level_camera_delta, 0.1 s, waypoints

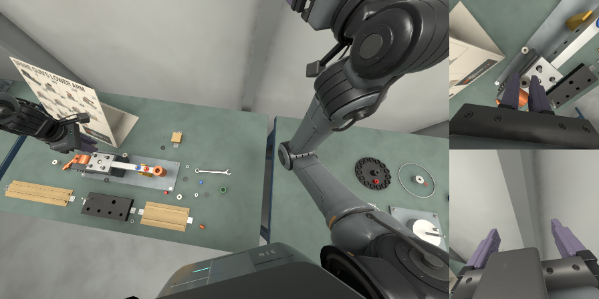R 154 153 369, -21 14 97, 98 0 21, 94. L -501 533 187, 0 100 0, 36 0 -93, 20. Base. Camera 721, 0 95 31, 100 0 0

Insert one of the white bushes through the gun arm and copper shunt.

R500501500499500500500 L471505482499501500480 B500500500
